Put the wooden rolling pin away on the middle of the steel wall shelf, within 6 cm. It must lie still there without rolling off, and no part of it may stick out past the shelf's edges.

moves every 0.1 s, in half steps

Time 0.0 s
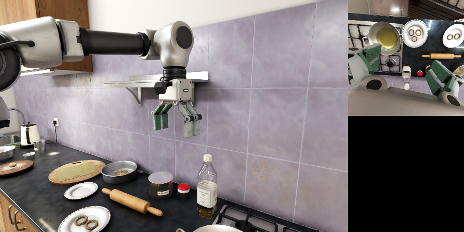C509 R500533377500600500431500572112

R497496499500500500474
R492502506
R480508515500502500500
R462520533500508500500
R445532551497516499500
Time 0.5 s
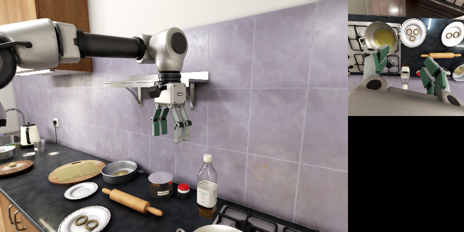C509 R495536382500600500434500575086

R434542566497524499500
R430546570497532499500
R428550573497536499500
R431554574496536500500
R434556575496536502500
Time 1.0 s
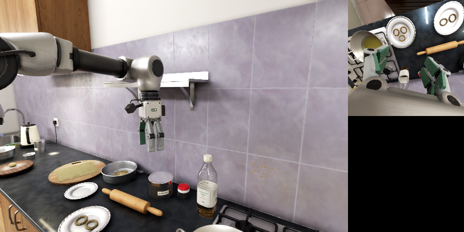C509 R478550401501600495459505591086

R436556574498536501500
R437558574498538501500
R440560575497538499500
R442564574497536499500
R444566573498536501500
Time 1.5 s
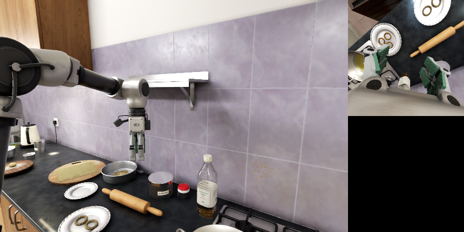C509 R463566420499600492491508599086

R448568573498536501500
R451570575498536501500
R454572573498538501500
R458576571498538501500
R462580570497536499500
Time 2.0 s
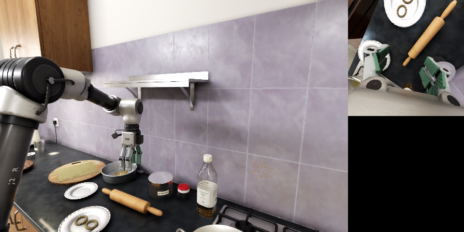C509 R451586439496599489524512596086

R464582569497536499500
R471586566498536501500
R476590562498534501500
R485590552500524500500
R492584542500514500500
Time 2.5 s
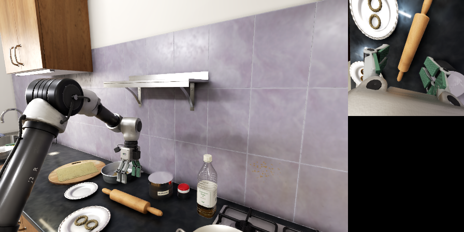C509 R445609455493599487548514586086

R499568529
R502548516
R503526507
hold
hold
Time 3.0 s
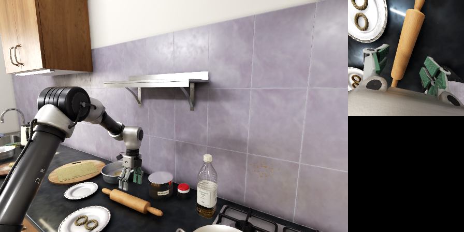C509 R445618459493599487549515586086

hold
hold
R499498498
hold
R498496496
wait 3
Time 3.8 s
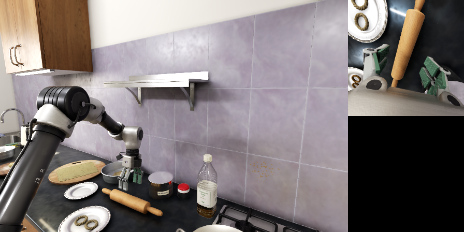C509 R445618459493599488549514586086

R499508492
R499522487
R498538484498500501500
R495546483496502502500
R494548485
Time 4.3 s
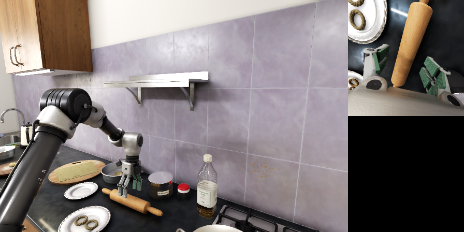C509 R444627456492599486550516585086

R495542489
R497528493
R498516494
R497506497
hold
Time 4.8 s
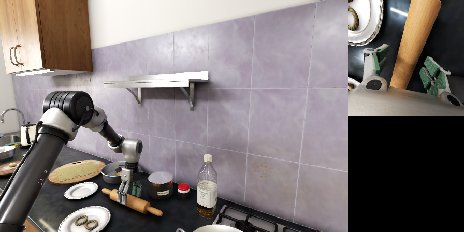C509 R444633455492599486550516585086

R499498498
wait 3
R500496500500500500460
R503496503500500500460
R503498501500500500460
R500498500
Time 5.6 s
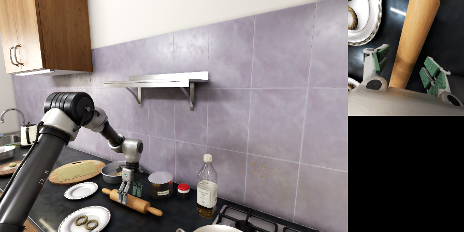C509 R444634456492599486550516585081

hold
R499496498500500500460
R499498498500500500460
R499496498500500500490
R499496498500500500490
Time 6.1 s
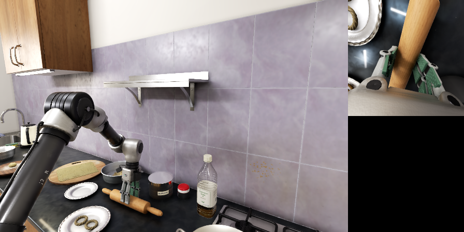C509 R444633456492599486550517585050

R499496498500500500490
hold
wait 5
R499484498
R499468498
R499440498
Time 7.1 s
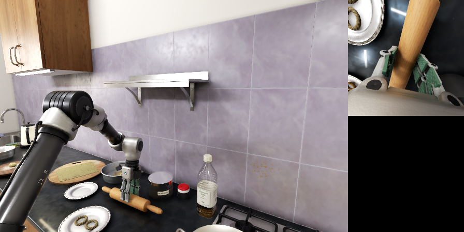C509 R444630456492599486550517585050

R498416496
R498394494506500498500
R497386493511500495500
R494380490516500491500
R492380486519500488500
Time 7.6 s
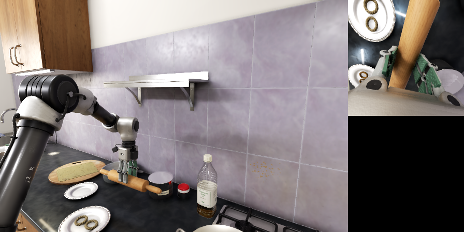C509 R443603454497600494551507586050

R491380484522500486500
R491382484524500486500
R489382485526500485500
R489382485526500485500
R491382484526500485500
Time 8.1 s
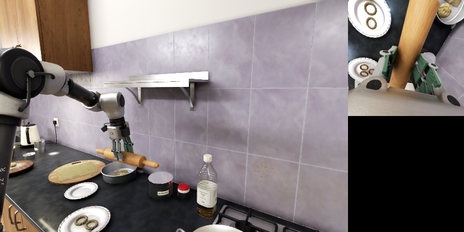C509 R441573450510598517550480584050

R494382485524500486500
R493380488524500486500
R494380490526502485500
R494380490526502485500
R494380492526500485500
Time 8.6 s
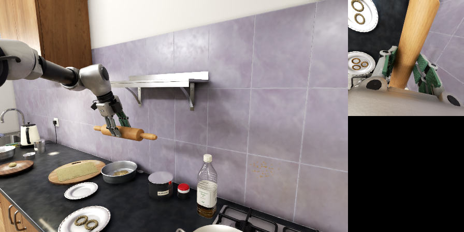C509 R440543447523590538546455577050

R498380496526500485500
R500380500528500484500
R502382504528500484500
R502382506526500485500
R508388510521500487500
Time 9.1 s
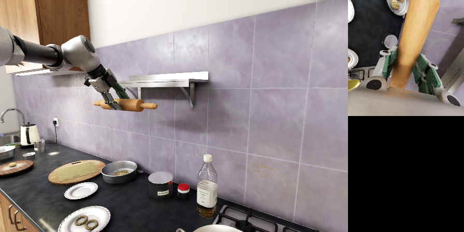C509 R441513448535575557539433564050

R509396511516500491500
R506420510508500494500
R503444507
R502470506
R501486502502500499500
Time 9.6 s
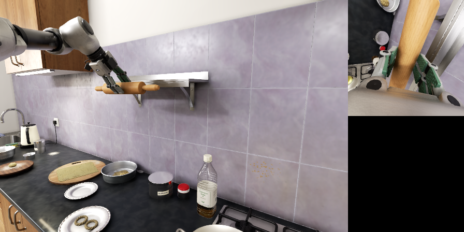C509 R442498451537571560537429560050

hold
hold
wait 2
R498496496
R496498495
hold
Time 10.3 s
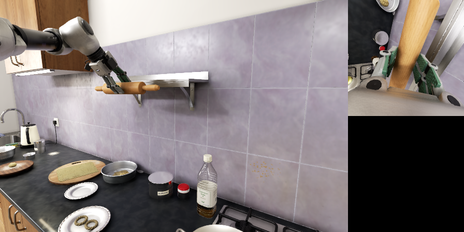C509 R442498451537570561537429560050

hold
R499494498
hold
R499492498
R499482498502500499500
R501466502
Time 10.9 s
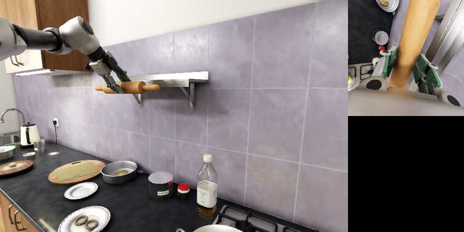C509 R442497451537570561537429560050

R506438508504500498500
R513416516506500498500
R521408530508500494500
R530412542510500494500
R542432559508500494500
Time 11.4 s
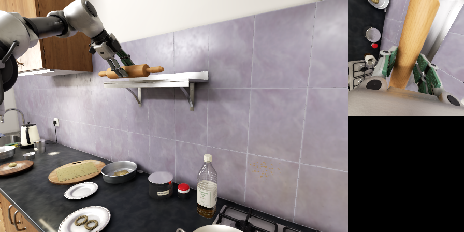C509 R447478457539567564535425557050

R551454570507500495500
R553482580
R551500576506502498500
R545516566504502498500
R537524554502500499500
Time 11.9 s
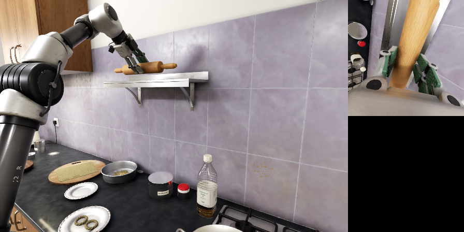C509 R460476476540564565534423555050

R526528537498500501500
R515528522496500502500
R506520508
R503514501
R498504496500500500500
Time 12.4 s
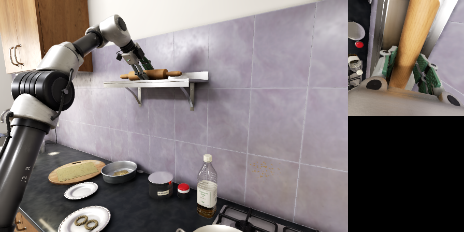C509 R465482483539566564534424556050

hold
hold
R497504499498500501524
R499502498
hold
hold
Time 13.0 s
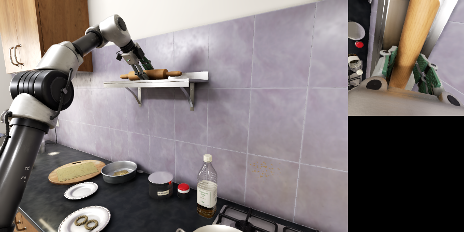C509 R465482483539566564534425556052

hold
hold
hold
hold
hold
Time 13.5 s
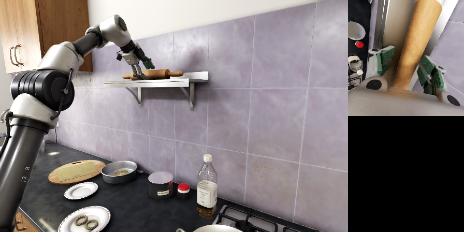C509 R465483483539566564535425556073

hold
R497498497500500500537
R490490487
R482478473
R469458450
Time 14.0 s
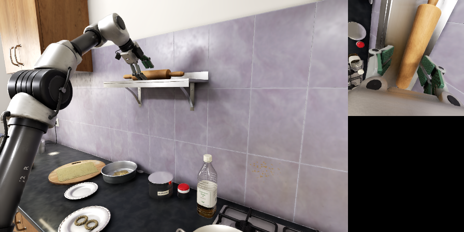C509 R463481481539566564535425556075

R459442433
R450436421
R450442421
R461458436
R474474459
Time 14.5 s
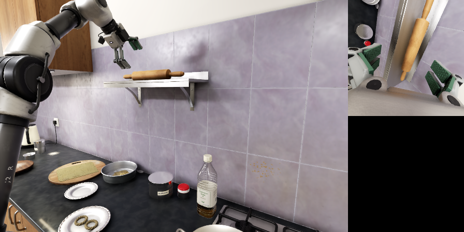C509 R452468463539566564534425556112

R487488479498500501500
hold
hold
hold
hold
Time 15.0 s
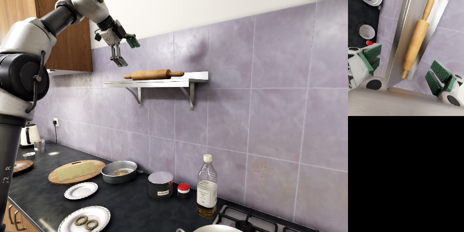C509 R451466460539566564535425557112

hold
hold
hold
hold
hold
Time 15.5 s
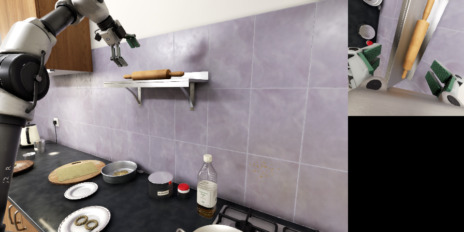C509 R451466461539566564535425557112

done
